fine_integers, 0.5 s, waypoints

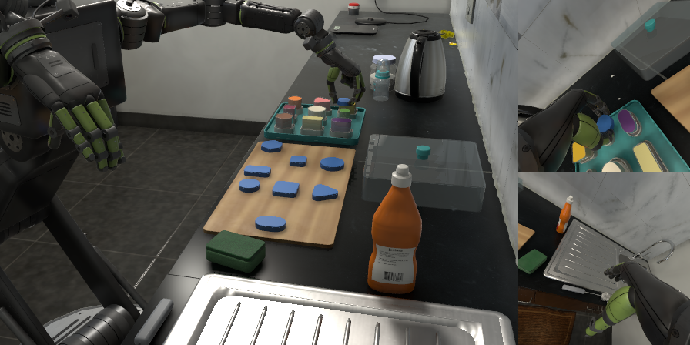R 451 -329 290, 0 0 -100, 100 0 0, 96, tips 15 -12 123, 21 106 124, 4 106 125, -13 107 122, -28 104 102. L 473 574 99, -1 0 -100, -96 -27 1, 28, tips 15 -26 124, 24 -67 125, 6 -71 125, -10 -42 56, -22 -42 51. Base. Camera 1033 -844 602, -46 78 -43, 87 50 -1
45147,-32932,29034,-22198,-22199,10,9600,1499,-1204,12307,2110,10564,12424,397,10632,12533,-1253,10668,12163,-2813,10436,10223,47279,57421,9949,25039,-18884,-105,2833,1534,-2559,12395,2380,-6694,12465,629,-7089,12528,-1029,-4214,5618,-2188,-4172,5096,0,0,0

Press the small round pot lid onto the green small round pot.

45133,-32894,29049,-22202,-22204,9,9600,1492,-1200,12307,2112,10562,12425,393,10631,12533,-1256,10666,12164,-2815,10434,10224,45922,61768,9214,25020,-18930,-117,1285,1519,-4578,11797,2234,-5881,12267,561,-5682,12026,-1007,-4338,5597,-2139,-4144,5110,-1,-3,-1
